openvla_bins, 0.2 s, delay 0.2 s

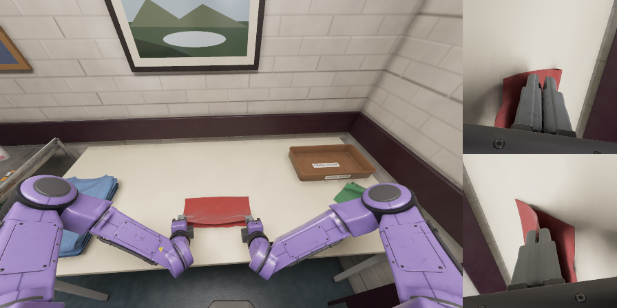R 71 266 670, -11 -15 98, 4 99 15, 2. L -201 266 672, -23 -14 96, -3 -99 -16, 6. Base. Head 0 43. Camera 691, 0 -73 -68

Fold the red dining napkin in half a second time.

128 128 128 128 128 128 70 128 128 128 128 128 128 71 128 128 128 128 128
